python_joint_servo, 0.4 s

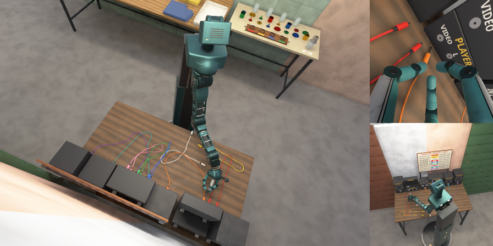R joints -16 11 87 8 -51 80, 617 78 62, 77 -36 -53, -13 -90 42, 21, tips 0 -19 152, 16 9 152, -17 10 153. Torso joints 687. Base. Camera 807 -231 1374, -46 12 -88, 6 99 11
arm.servo_j([-0.273, 0.193, 1.517, 0.140, -0.895, 1.403])
arm.gripper.move(0.021)
arm.move_thumb(0.000, -0.019, 0.152)
arm.move_index(0.016, 0.009, 0.152)
arm.move_middle(-0.017, 0.010, 0.153)
torso.move(0.687)
base.move(0.000, 0.000, 0.000)

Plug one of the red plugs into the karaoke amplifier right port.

arm.servo_j([-0.322, 0.259, 1.384, 0.126, -0.851, 1.450])
arm.move_middle(-0.017, 0.009, 0.153)
